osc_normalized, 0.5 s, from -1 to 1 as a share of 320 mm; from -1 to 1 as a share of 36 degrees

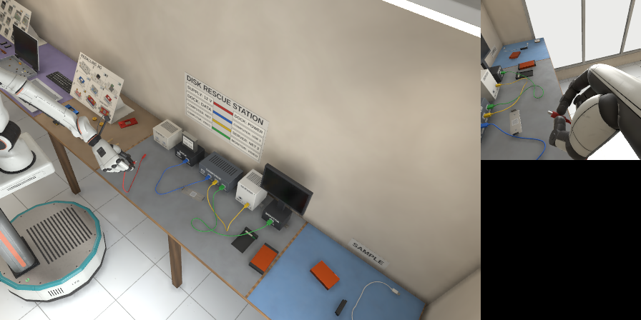R 446 -435 247, 61 -27 -74, -39 -92 2, 0, tips 25 52 154, 28 77 157, 9 65 86, -14 62 78, -32 60 71. Base. Camera -63 -1500 1550, 53 43 -73, 71 -70 11

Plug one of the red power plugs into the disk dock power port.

[0.297, 0.142, -0.173, 0.023, 0.100, 0.307, 1.00, 0.004, 0.038, -0.025, 0.007, -0.035, -0.025, 0.000, -0.001, 0.003, -0.003, -0.004, 0.002, 0.001, -0.003, 0.003, 0.000, 0.000, 0.000]
